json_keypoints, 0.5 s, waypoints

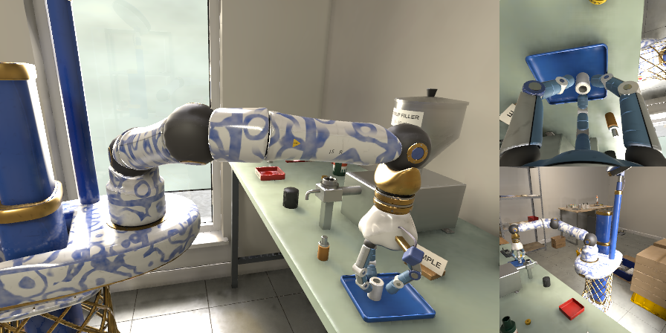R 425 -456 40, 0 1 -100, -53 85 1, 30, tips 0 -24 146, 20 11 146, -20 11 146. Base. Camera 16 -754 396, 42 86 -30, 90 -43 2
{"arm": {"points": [425.3, -457.6, 160.0, 438.2, -477.8, 39.7, 411.7, -434.9, 40.3], "thumb": [0.0, -23.7, 146.1], "index": [20.0, 11.4, 146.1], "middle": [-19.7, 11.4, 146.1]}, "base": [0.0, 0.0, 0.000]}

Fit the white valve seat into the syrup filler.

{"arm": {"points": [424.7, -458.0, 159.4, 435.9, -475.6, 39.2, 412.9, -438.4, 39.6], "thumb": [0.0, -20.8, 146.2], "index": [17.3, 9.9, 146.3], "middle": [-17.0, 9.9, 146.3]}, "base": [0.1, -0.1, 0.000]}
